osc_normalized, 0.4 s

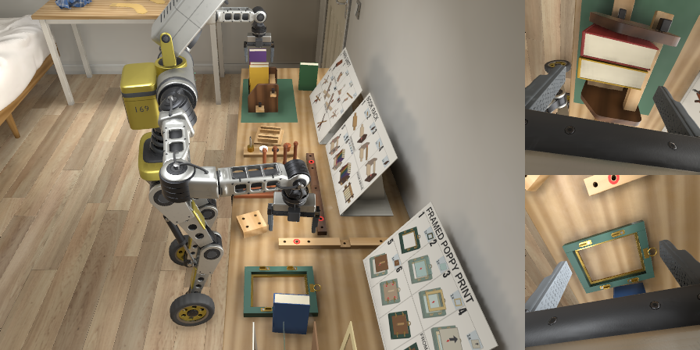R 334 -525 199, 2 7 -100, 97 -25 0, 110. L 428 537 218, 0 0 -100, 98 -18 0, 110. Base. Camera 104 -1294 1068, 14 75 -65, 98 -18 0

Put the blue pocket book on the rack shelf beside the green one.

[-0.217, -0.609, -0.069, -0.063, 0.016, -0.022, -1.00, 0.000, 0.000, 0.000, 0.000, 0.000, 0.000, -1.00, 0.000, 0.000, 0.000]
